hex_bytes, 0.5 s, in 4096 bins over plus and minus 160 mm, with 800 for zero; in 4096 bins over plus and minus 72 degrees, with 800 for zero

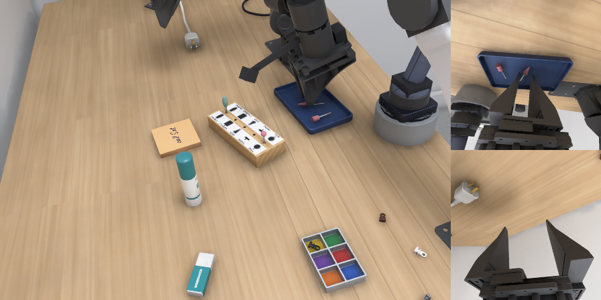R -164 411 892, -58 81 -7, -7 -14 -99, 75. L 94 515 711, 24 97 7, -24 -1 97, 22. Camera 540, -8 66 75, 99 11 0

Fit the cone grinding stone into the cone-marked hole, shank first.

8008008008008008000008167FB8437FD802803B3F
